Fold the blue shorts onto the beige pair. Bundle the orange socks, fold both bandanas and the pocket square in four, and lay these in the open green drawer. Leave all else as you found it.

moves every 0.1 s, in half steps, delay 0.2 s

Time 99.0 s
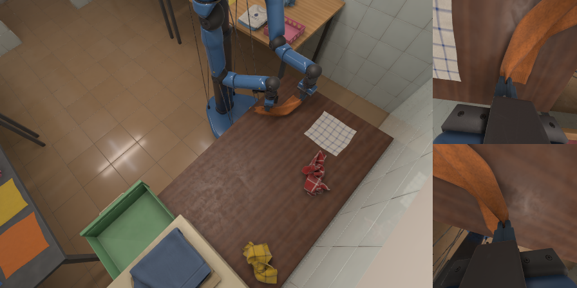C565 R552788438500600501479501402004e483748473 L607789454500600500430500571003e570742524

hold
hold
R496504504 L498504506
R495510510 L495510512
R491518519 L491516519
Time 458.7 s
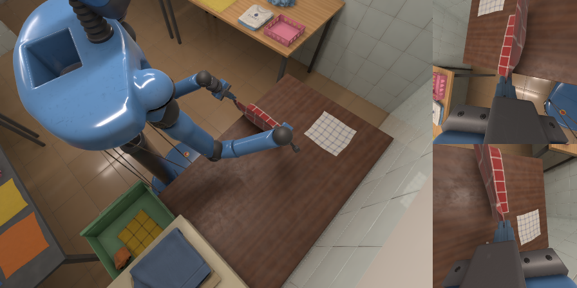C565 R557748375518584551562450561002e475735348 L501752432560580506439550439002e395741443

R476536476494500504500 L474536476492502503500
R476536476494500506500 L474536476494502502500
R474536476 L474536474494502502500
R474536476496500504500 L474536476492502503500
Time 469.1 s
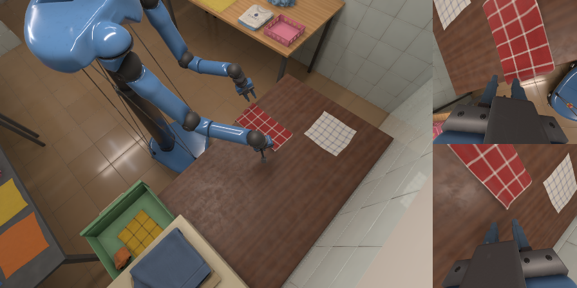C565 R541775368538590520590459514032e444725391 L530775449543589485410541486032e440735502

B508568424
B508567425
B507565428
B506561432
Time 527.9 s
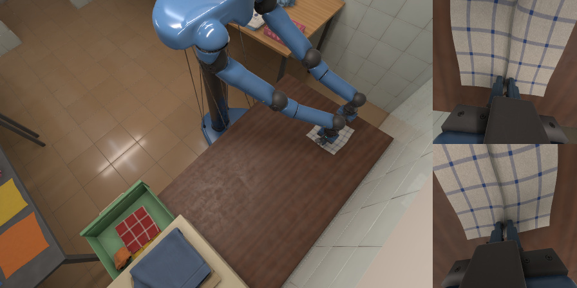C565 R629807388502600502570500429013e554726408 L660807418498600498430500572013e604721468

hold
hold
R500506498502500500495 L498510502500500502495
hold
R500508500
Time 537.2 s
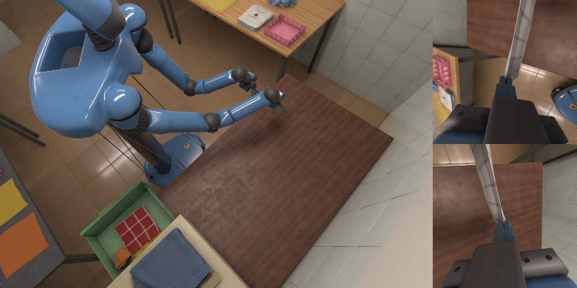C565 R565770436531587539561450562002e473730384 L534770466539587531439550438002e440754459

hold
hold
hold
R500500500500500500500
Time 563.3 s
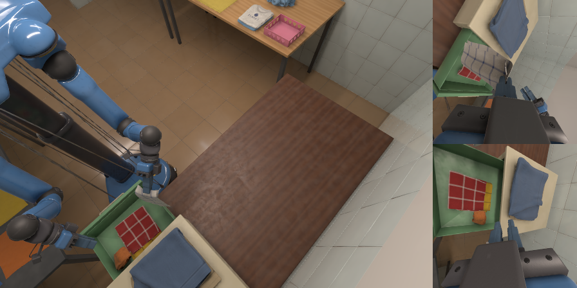C565 R357717248549585479575447460016e287728296 L405714293479562424484421440002e365725376

B481485474
B486488480
B490492486
B495496493
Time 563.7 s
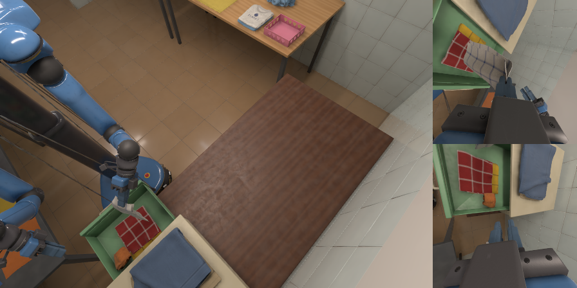C565 R333717243547584475571447454016e270728297 L385713283472562427478421442002e354725370

hold
hold
hold
hold
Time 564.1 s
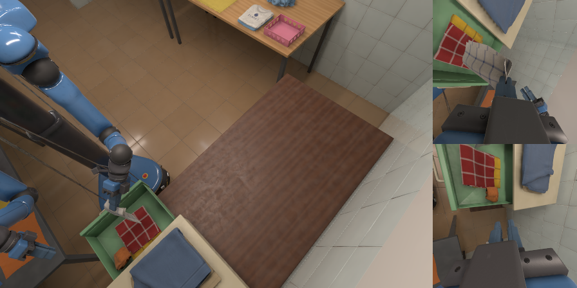C565 R328717242547585474570447452016e267728297 L381714281471562427477421442002e353725369

hold
hold
hold
hold
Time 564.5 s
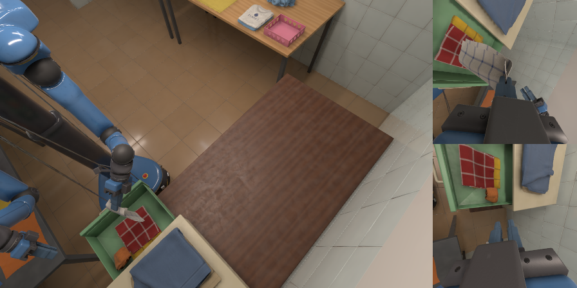C565 R329717242547585474570447452016e268728297 L382714281471562427478421442002e353725369

hold
hold
hold
hold
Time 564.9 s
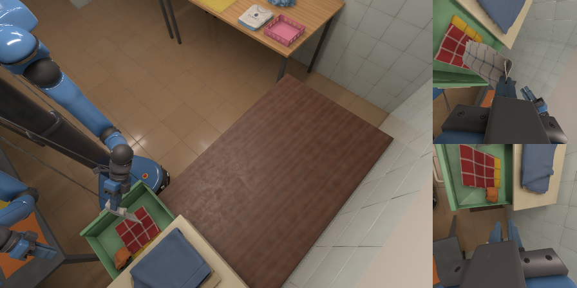C565 R328717242547585474570447452016e267728297 L382714281471562427478421442002e353725369

hold
hold
hold
hold
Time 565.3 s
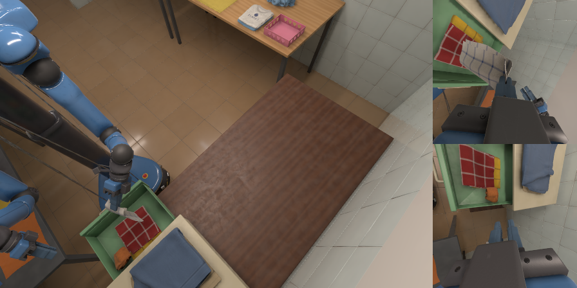C565 R328717242547585474570447452016e267728297 L381714281471562427478421442002e353725369

hold
hold
hold
hold
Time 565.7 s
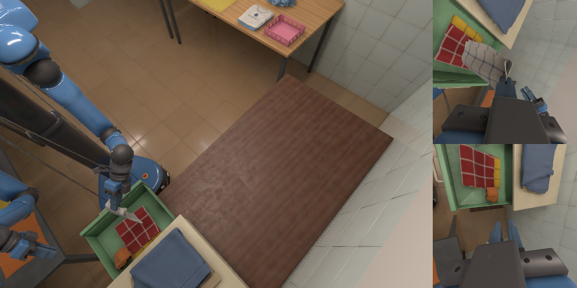C565 R328717242547585474570447452016e267728297 L382714281471562427478421442002e353725369

hold
L502508502502504500500
L506516504502510498500
L511524507504516498500
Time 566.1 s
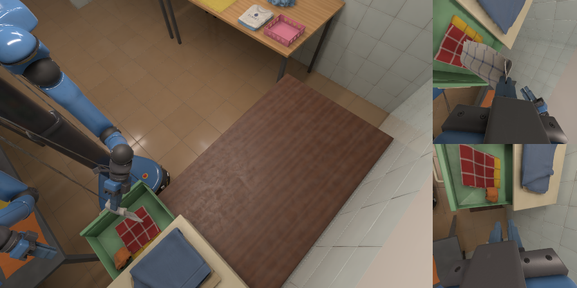C565 R328717242547585474570447452016e267728297 L381714281470562427477421442002e353725369

L511532509506520496500
L511536509506520496500
L511536509506522496500
L509536507506522496500
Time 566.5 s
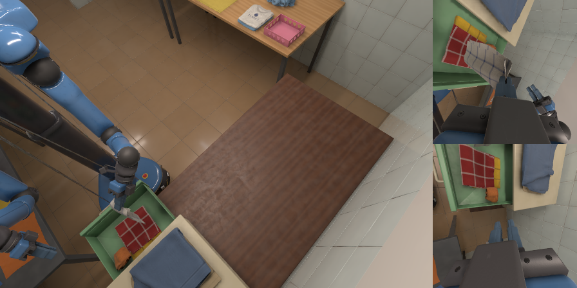C565 R328717242547585474570447452016e267728297 L384720283463565434468424443002e355724368

L507538508506522496500
L504538506508518495500
L502538504510512493500
L502540504509510491500
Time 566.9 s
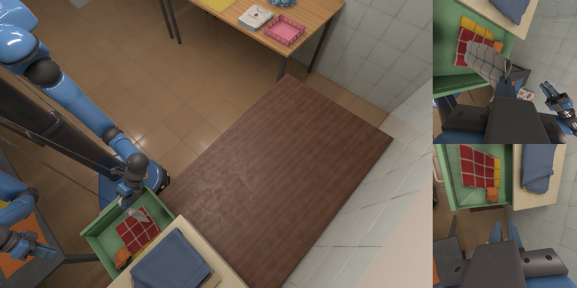C565 R328717242547585474570447452016e267728297 L386728285455569443457427446002e358722366

L502540506507508491500
L502540504508508493500
L500538504508508493500
L500530502508506493500
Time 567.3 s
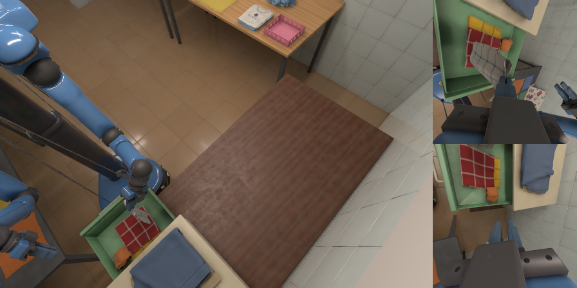C565 R328717242547585474570447452016e267728297 L386737286455575451449433445002e358722365

L500522502506504494500
L500512502
hold
hold
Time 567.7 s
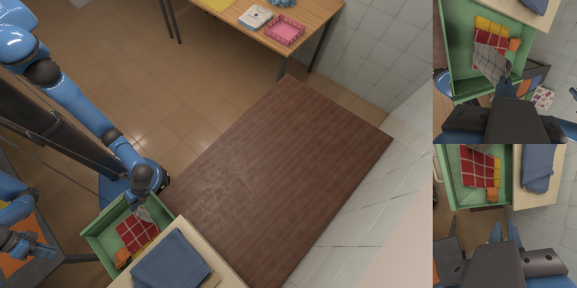C565 R328717242547585474570447452016e267728297 L386744286456579457444438445002e357722365

hold
L500498500500502500500
hold
hold
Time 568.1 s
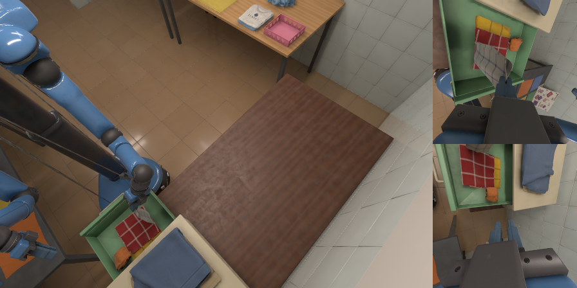C565 R328717242547585474570447452016e267728297 L386744286456579457444438445002e357722364

L498502496
L491504493
L485506487502500498500
L479510481
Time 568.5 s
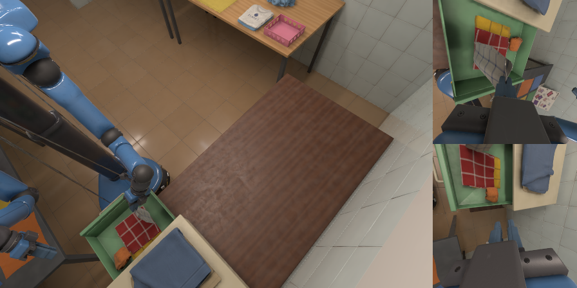C565 R328717242547585474570447452016e267728297 L386744285456579457444438445002e357722364

L475512480502500498500
L475514480
L476514478502500498500
L476514478
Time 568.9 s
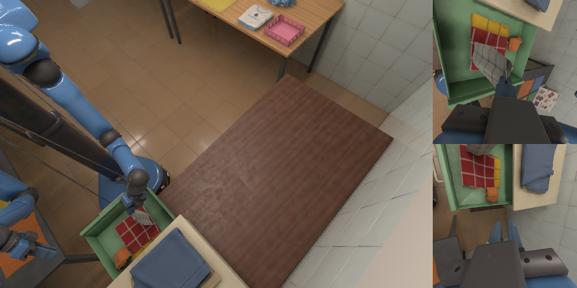C565 R328717242547585474570447452016e267728297 L381746281457580458443440444002e355722363

L476514478502500498500
L477516480
L479516479
L479516479502500498500
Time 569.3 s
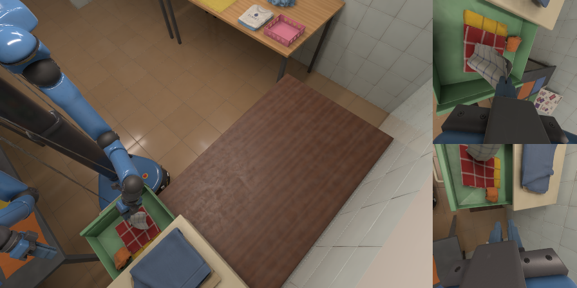C565 R328717242547585474570447452016e267728297 L376750276458581459442441443002e352722361

L476516478
L479516479
L479518479500500498500
L479518479502500498500
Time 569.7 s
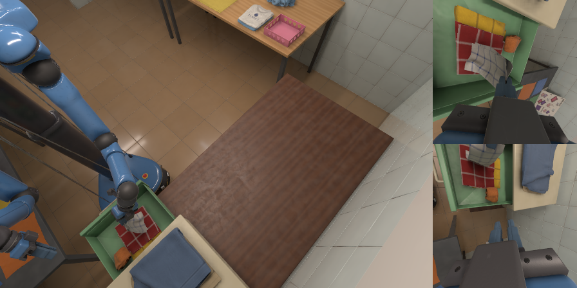C565 R328717242547585474570447452016e267728297 L371754272459582460442442443002e350722359

L479520481502500498500
L481520481502500498500
L481522481502500498500
L481522481502500498500
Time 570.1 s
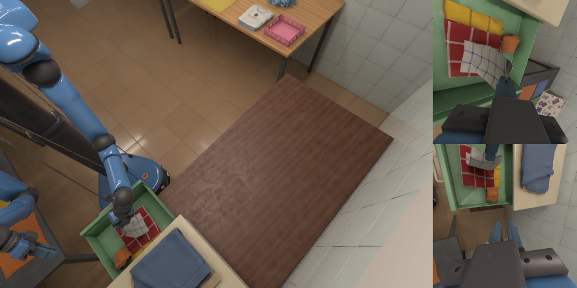C565 R328717242547585474570447452016e267728297 L366758267460583461441444442002e348721357

L481522481502500498500
L483522481502500496500
L483524483504500496500
L483526485
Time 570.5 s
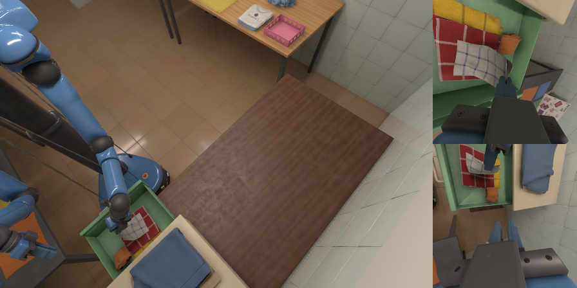C565 R328717242547585474570447452016e267728297 L362763263461584462440446441002e347721355

L483526485502500498500
L483526485502500496500
L487522487
L489516491502500498500
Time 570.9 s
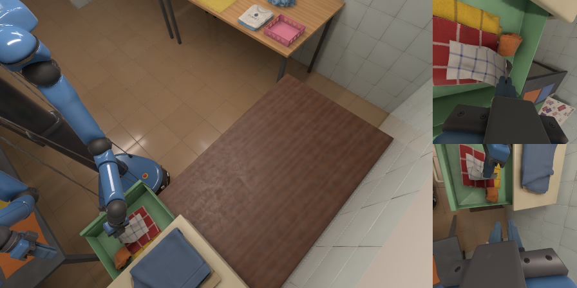C565 R328717242547585474570447452016e267728297 L358769259463586464439448440002e345720352

L494510494
hold
L500500500
hold
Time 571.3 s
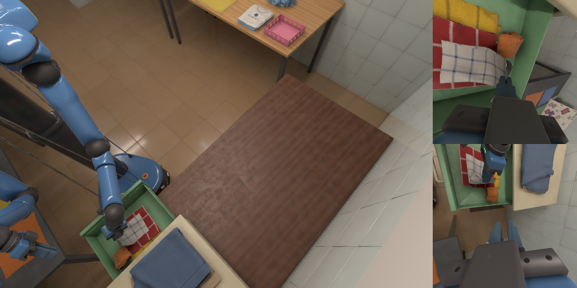C565 R328717242547585474570447452016e267728297 L357772257464587465438450440002e345719351

hold
L502500504
L507502508
L513504513
L519506519
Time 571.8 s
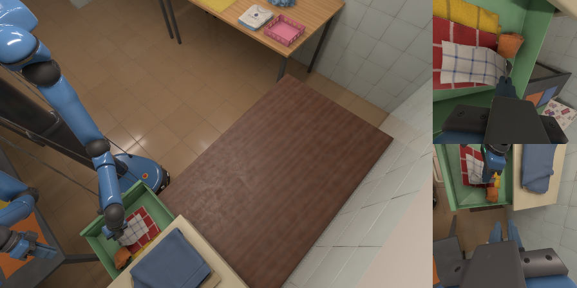C565 R328717242547585474570447452016e267728297 L357772258464587465438450440002e345719351

L522508523500498500500
L522510523
L519512521
L519514521
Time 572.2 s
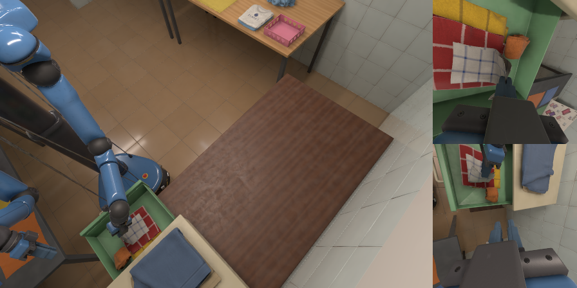C565 R328717242547585474570447452016e267728297 L362774263464586465439450439002e346721354

L519516521502500498500
L519516519
L519518517502500498500
L517520517502500498500
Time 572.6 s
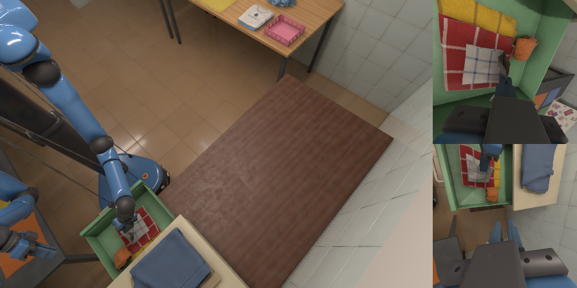C565 R328717242547585474570447452016e267728297 L366778267465587465438451439002e347722357

L515522517502500498500
L515524517502500498500
L515524517
L515524515
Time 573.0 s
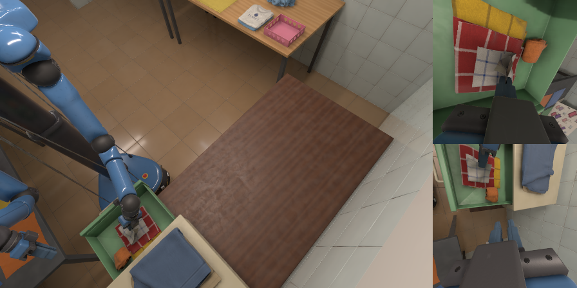C565 R328717242547585474570447452016e267728297 L370783270466588466438452438002e348722358

L513524513
L513524513502500498500
L511522511
L506518506
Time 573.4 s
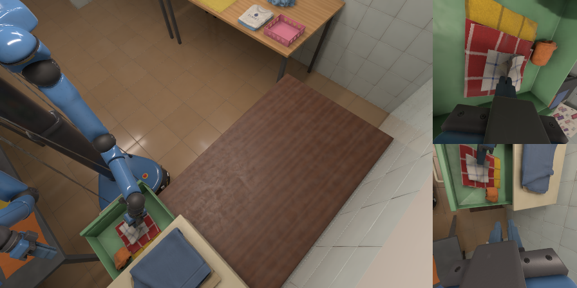C565 R328717242547585474570447452016e267728297 L373788274466588467437453438002e349722359

L502510504
hold
L500500500
L500500500
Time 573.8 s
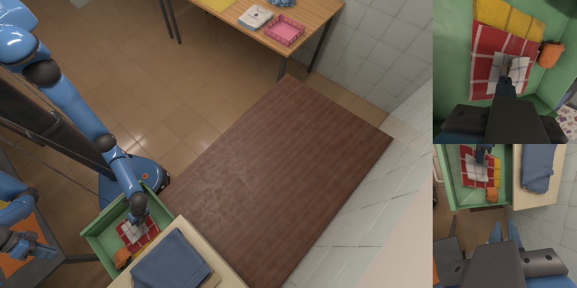C565 R328717242547585474570447452016e267728297 L374791274467588467437453438002e350722359

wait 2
L502502502
L504508502
L506510502
L506510502
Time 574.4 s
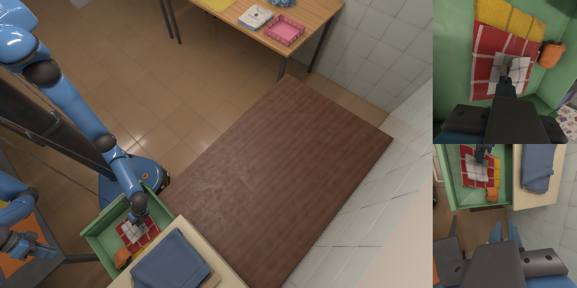C565 R328717242547585474570447452016e267728297 L374792275467588467437453438002e350722358

L506510502
L508510501
L506508502
hold
